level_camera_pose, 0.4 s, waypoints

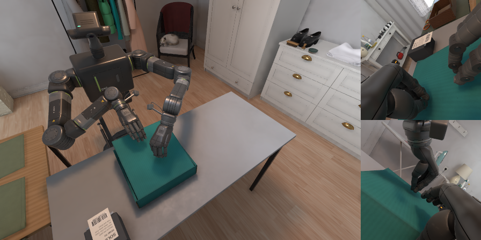R -208 634 541, 26 91 -34, 56 -42 -71, 96, tips 15 -17 120, 21 105 124, 4 106 125, -13 106 122, -28 104 102. L -111 648 441, -7 99 -15, 42 17 89, 0, tips 14 -44 124, 21 -51 126, 4 -51 125, -13 -51 122, -28 -52 110. Base. Camera 782, -1 71 71, 100 1 0
R448659385526591466556458429096t500500500i500500500m500500500r500500500l500500500 L472662360493599485542517589000t500500500i500500500m500500500r500500500l500500500 B500500500

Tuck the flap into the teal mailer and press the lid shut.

R448659385527591467556458428096t500501500 L477663352493599484541517589000t502495498i500504499m500503499r500499500l500499500 B501500500
